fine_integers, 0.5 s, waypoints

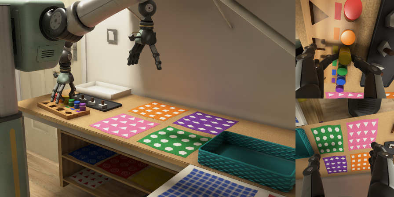R 380 -363 1111, 0 1 -100, 1 100 1, 126, tips 0 -75 145, 23 74 147, 0 74 147, -23 74 147. L 384 204 841, 0 0 -100, 100 -1 0, 27, tips 0 23 145, 23 -78 145, 0 -21 146, -23 -78 145. Base. Camera -724 -1275 1373, 75 60 -28, 64 -77 3
37998,-36300,111062,-108,-31372,-82,12610,0,-7532,14508,2303,7364,14674,0,7364,14674,-2303,7364,14674,38391,20428,84061,22366,22060,-23,2685,0,2349,14466,2303,-7789,14549,0,-2107,14622,-2303,-7794,14528,0,0,0

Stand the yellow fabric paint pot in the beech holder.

37979,-36299,111070,-108,-31371,-72,12610,0,-7528,14510,2303,7360,14675,0,7360,14675,-2303,7360,14675,38427,20485,83288,22369,22059,-25,1245,0,1520,14259,2303,-7779,14556,0,-823,14197,-2303,-7785,14536,0,0,0
